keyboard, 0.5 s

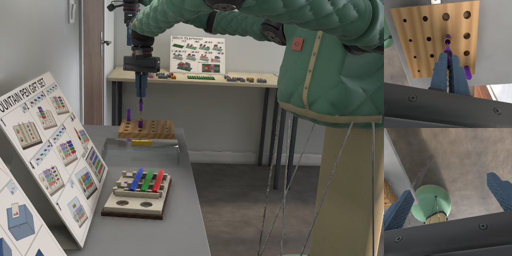R -248 117 1820, 0 100 0, -8 0 100, 110. L -154 255 1413, 0 100 0, -97 0 23, 5. Camera 422, 1 25 97, 100 -5 0

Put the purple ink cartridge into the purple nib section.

L> f22 s1 x5
